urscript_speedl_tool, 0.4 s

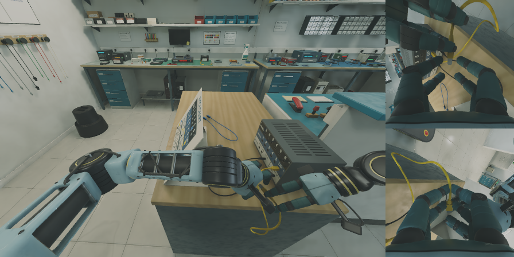R 223 377 170, -74 67 2, -64 -69 -34, 0, tips 19 -3 130, 19 6 131, -19 11 130, -19 -12 130. L 192 372 226, 64 71 30, -64 70 -31, 23, tips 18 20 131, 19 -20 131, -19 -17 131, -19 18 131. Base. Camera 1357, 0 60 80, 100 0 0

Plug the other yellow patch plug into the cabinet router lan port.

speedl(in_tool([0.000, 0.000, 0.000, 0.00, 0.00, 0.00]), a=5) # right
rq_move(255) # right
set_thumb([0.000, 0.000, 0.000]) # right
set_index([0.000, 0.000, 0.000]) # right
set_middle([0.000, 0.000, 0.000]) # right
set_ring([0.000, 0.000, 0.000]) # right
speedl(in_tool([-0.003, 0.003, -0.014, 0.00, 0.00, 0.00]), a=5) # left
rq_move(202) # left
set_thumb([0.000, 0.000, 0.000]) # left
set_index([0.000, 0.000, 0.003]) # left
set_middle([0.000, -0.002, 0.003]) # left
set_ring([0.000, 0.000, 0.000]) # left
set_base([0.000, 0.000, 0.000])
